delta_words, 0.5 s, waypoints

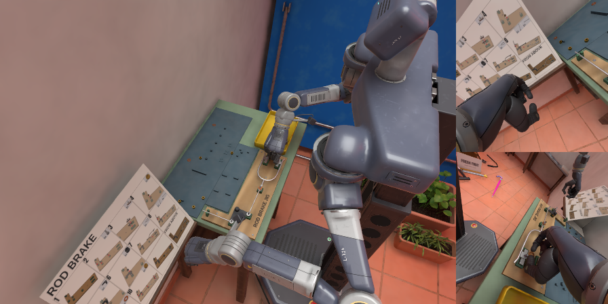R 193 965 779, 0 100 -2, -40 -2 -92, 3, tips 18 33 106, 19 58 108, 7 45 63, -10 43 56, -22 41 51. L -83 941 372, 0 100 0, 92 0 -40, 3, tips 18 -34 106, 18 -60 108, 7 -44 74, -10 -40 66, -22 -39 60. Base. Camera 1005, 0 76 65, 100 0 0

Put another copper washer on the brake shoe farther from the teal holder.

R right 5 down 7 away 1 tipaway 1 cw 1 tipright 1 close 3t500504498i501496498m500499500r500500500l501499501 L right 0t500500500i500500500m500500500r500499499l500500500 B500500500
